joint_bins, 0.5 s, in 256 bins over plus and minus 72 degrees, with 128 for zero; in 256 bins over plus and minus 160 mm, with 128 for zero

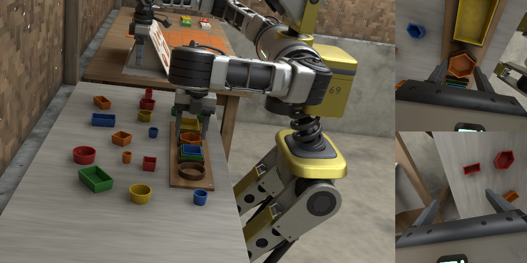R joints 109 64 -106 90 -82 91 -155, 460 -378 132, 0 0 -100, 0 100 0, 110. L joints 97 23 -103 127 -91 78 13, 284 43 48, 0 0 -100, -100 1 0, 62. Torso joints 335. Base. Camera 399 1233 581, -10 -91 -40, -99 5 14

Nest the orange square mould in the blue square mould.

128 128 128 128 128 128 128 255 128 131 132 98 136 133 74 129 128 128 128 128
